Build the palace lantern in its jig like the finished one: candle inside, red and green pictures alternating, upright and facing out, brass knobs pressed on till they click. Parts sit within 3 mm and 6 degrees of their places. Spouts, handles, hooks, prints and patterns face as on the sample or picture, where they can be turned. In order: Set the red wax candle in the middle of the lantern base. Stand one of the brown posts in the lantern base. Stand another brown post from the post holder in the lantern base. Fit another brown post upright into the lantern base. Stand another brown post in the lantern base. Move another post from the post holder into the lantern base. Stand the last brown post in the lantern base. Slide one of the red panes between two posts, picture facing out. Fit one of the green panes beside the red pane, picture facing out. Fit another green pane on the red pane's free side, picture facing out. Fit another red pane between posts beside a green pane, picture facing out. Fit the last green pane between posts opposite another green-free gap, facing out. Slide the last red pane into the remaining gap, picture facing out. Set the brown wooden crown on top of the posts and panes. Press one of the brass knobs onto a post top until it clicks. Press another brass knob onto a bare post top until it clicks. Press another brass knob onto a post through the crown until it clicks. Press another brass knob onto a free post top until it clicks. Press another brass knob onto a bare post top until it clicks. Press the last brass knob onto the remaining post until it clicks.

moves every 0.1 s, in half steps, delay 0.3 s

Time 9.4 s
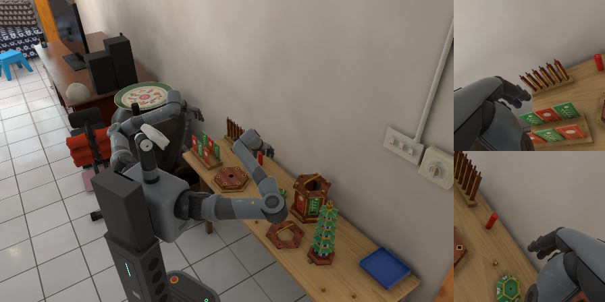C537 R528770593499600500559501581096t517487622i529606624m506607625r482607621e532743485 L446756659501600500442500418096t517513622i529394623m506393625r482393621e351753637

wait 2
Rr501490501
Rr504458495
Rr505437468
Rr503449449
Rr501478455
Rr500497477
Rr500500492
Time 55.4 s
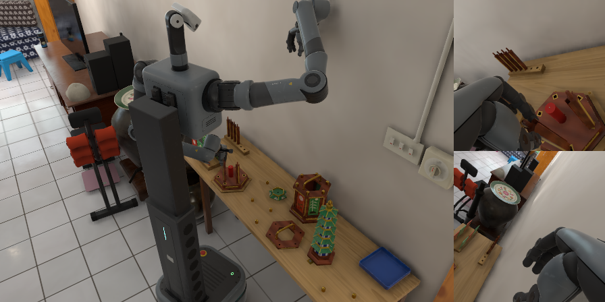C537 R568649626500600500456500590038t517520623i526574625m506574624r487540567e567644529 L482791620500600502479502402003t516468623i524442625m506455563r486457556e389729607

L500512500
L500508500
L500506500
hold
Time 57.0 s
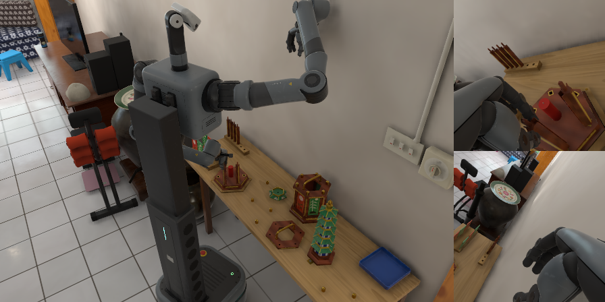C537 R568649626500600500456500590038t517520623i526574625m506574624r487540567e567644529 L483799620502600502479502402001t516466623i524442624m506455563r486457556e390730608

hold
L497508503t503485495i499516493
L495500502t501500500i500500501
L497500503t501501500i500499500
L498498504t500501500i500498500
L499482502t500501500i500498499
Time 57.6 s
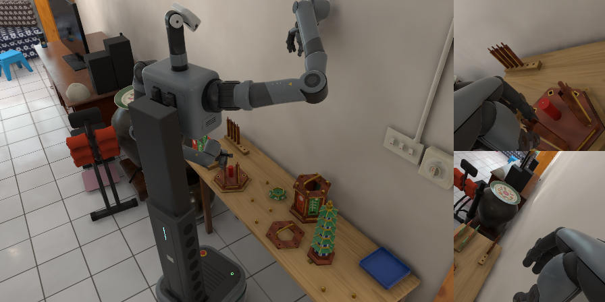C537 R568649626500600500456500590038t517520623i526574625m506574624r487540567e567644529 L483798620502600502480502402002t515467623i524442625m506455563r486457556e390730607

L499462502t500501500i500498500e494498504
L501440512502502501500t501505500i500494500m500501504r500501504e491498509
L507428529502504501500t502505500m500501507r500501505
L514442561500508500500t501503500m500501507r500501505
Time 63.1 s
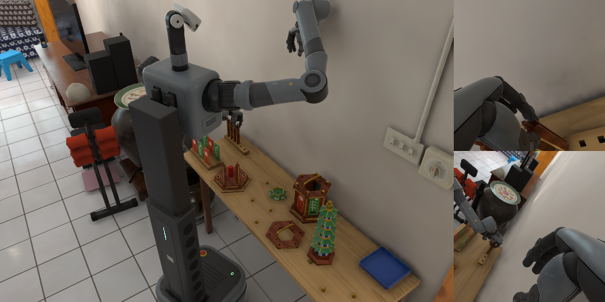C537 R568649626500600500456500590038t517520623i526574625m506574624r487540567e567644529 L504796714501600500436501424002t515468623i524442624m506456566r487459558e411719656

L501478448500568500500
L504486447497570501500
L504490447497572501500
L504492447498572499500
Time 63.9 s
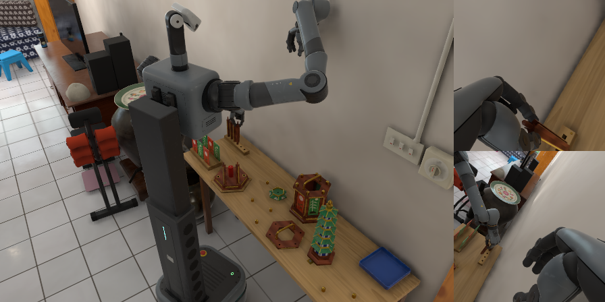C537 R568649626500600500456500590038t517520623i526574625m506574624r487540567e567644529 L505783696500600501400500498002t516468623i524442625m506455564r487458557e402699675

L507496446497570501500
L506498448498570499500
L506498448498572499500
L506498448497572501500
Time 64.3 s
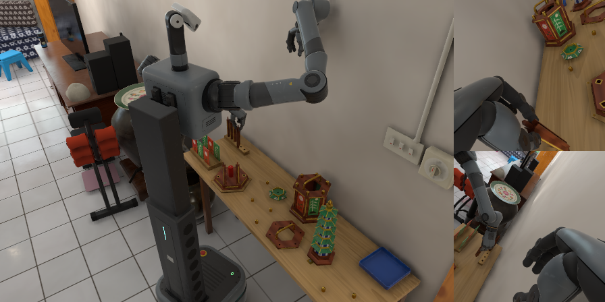C537 R568649626500600500456500590038t517520623i526574625m506574624r487540567e567644529 L506782686500600501409499542002t516468623i524442625m506455564r487458557e409694679

L506498448499570502500
L506500448499570502500
L506500448499570502500
L504502447500570500500e565498483
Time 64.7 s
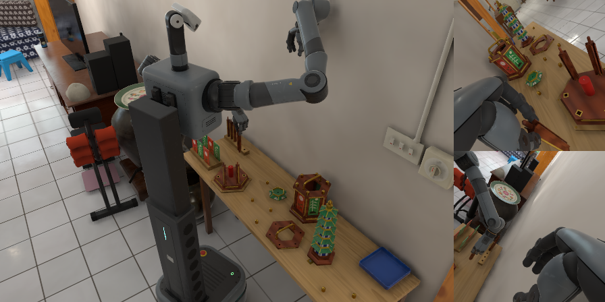C537 R568649626500600500456500590038t517520623i526574625m506574624r487540567e567644529 L507782674500600500443500582002t516468623i524442625m506455564r487458557e420696678

L504502447500570500500e564496480
L504502447499568502500e564498474
L504502447499568502500e562500469
L506504448500570500500e559500467
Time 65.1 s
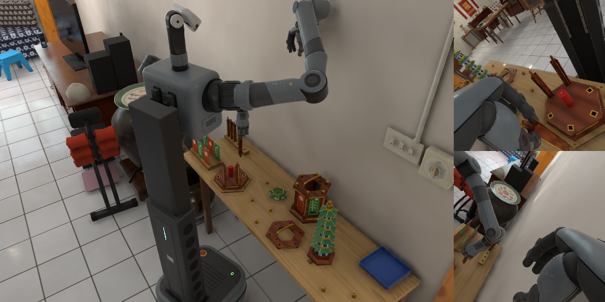C537 R568649626500600500456500590038t517520623i526574625m506574624r487540567e567644529 L508782663500600500493500600002t516468623i524442625m506455564r487458557e433696675

L504506447500570500500e558500465
L504506447500570500500e554500463
L503510449499568502500e552502458
L504514447497568501500e550504452
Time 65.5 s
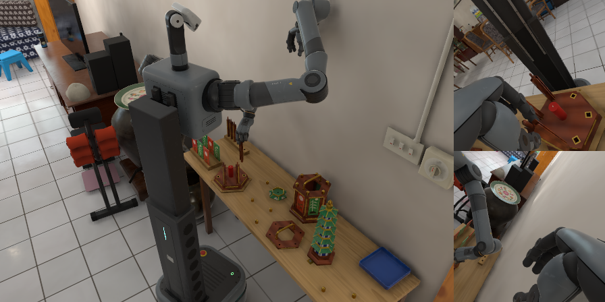C537 R568649626500600500456500590038t517520623i526574625m506574624r487540567e567644529 L509783650499600500550501587002t516468623i524442625m506455564r487458557e446696668

L504518456498558499500
L502520470500540500500
L500516485500520500500
L498508495
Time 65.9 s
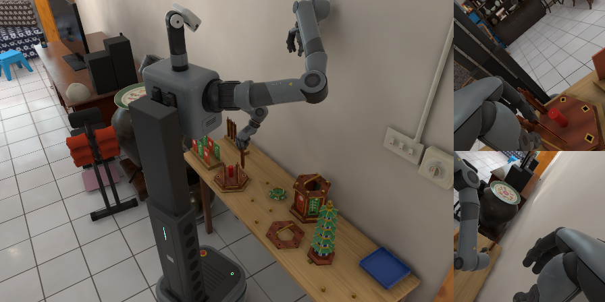C537 R568649626500600500456500590038t517520623i526574625m506574624r487540567e567644529 L510785638499600499586502551002t516468623i524442625m506455564r487458557e458697659

hold
hold
hold
hold
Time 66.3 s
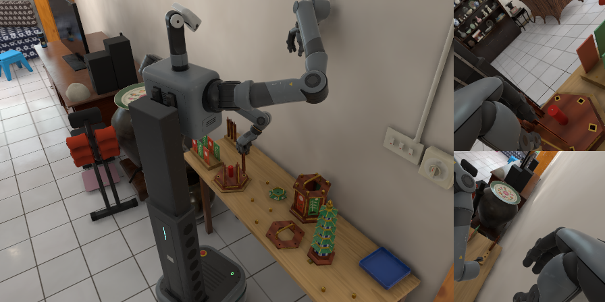C537 R568649626500600500456500590038t517520623i526574625m506574624r487540567e567644529 L510788634498600499594502533002t516468623i524442625m506455564r487458557e461698654

L503502499502496501500t505485496i498516494r500499499
L503506499502494501500
L503508499501492503500
L504508502501492503500
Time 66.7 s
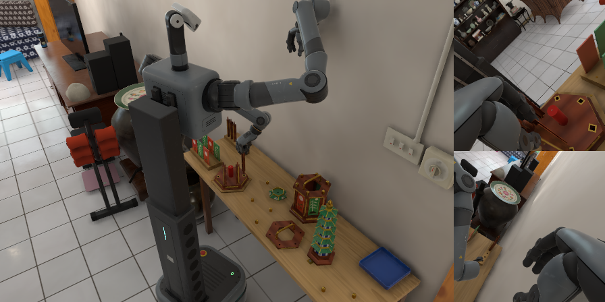C537 R568649626500600500456500590038t517520623i526574625m506574624r487540567e567644529 L510788634499600499594502533002t516468623i524442625m506455564r487458557e461698654

L503506499
L501502498500498500500
hold
hold
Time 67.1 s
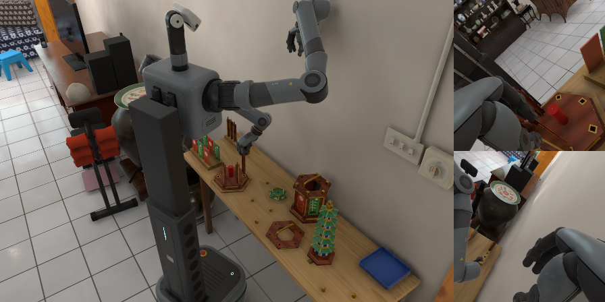C537 R568649626500600500456500590038t517520623i526574625m506574624r487540567e567644529 L511790634497600500592503538003t517468623i524442625m506455564r486457556e462699652

hold
L499504502
L498508499
L499510497
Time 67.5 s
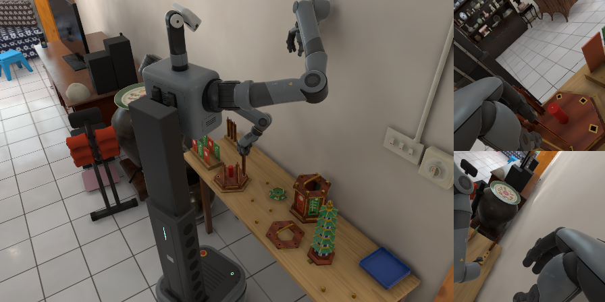C537 R568649626500600500456500590038t517520623i526574625m506574624r487540567e567644529 L511790634497600500592503539003t517468623i524442625m506455564r486457556e462699651

L500512500
L500512500
L499510497
L498508499
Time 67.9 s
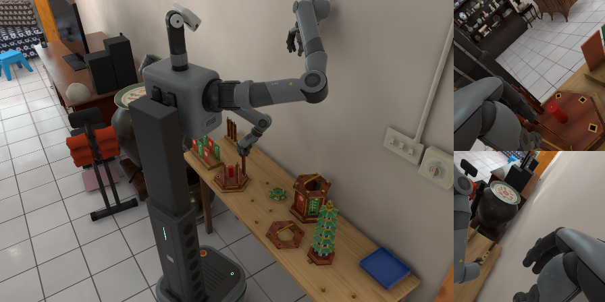C537 R568649626500600500456500590038t517520623i526574625m506574624r487540567e567644529 L511792634497600500592503539003t517468623i524442625m506455564r486457556e463699650

L499508502
L500508500
hold
hold
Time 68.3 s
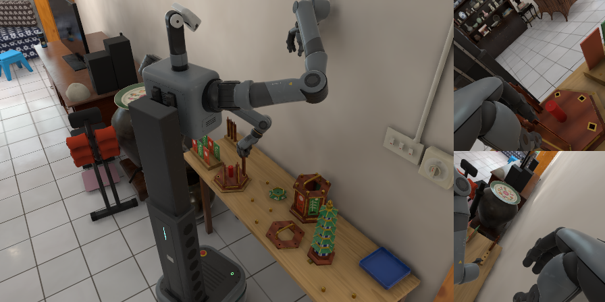C537 R568649626500600500456500590038t517520623i526574625m506574624r487540567e567644529 L511794634497600500592503539003t517468623i524442625m506455564r486457556e463700648

hold
L497506501t505476491i498523489r500500501
L496510500t506470487i498530484
L496518500t506469486i498530483
L496522500501500498500i498531483
